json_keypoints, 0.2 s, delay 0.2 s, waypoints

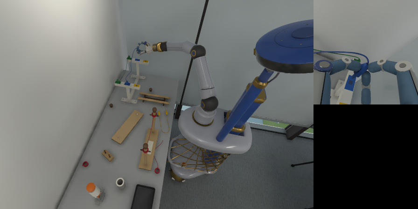R 674 -417 321, 94 -6 -33, -4 -100 5, 13, tips 0 -19 132, 11 7 131, -10 6 132. Base. Camera 304 786 1175, 9 -62 -78, -98 -20 5
{"arm": {"points": [560.6, -410.4, 361.4, 674.2, -400.5, 320.5, 672.8, -433.7, 322.1], "thumb": [0.0, -18.9, 131.8], "index": [11.3, 6.6, 131.4], "middle": [-9.9, 6.5, 131.8]}, "base": [0.0, 0.0, 0.000]}

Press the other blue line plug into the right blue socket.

{"arm": {"points": [573.1, -433.6, 312.4, 685.8, -424.0, 271.1, 686.8, -443.7, 274.2], "thumb": [0.0, -12.9, 128.2], "index": [10.4, 1.7, 129.4], "middle": [-8.0, 0.5, 128.9]}, "base": [-0.2, -0.2, 0.000]}
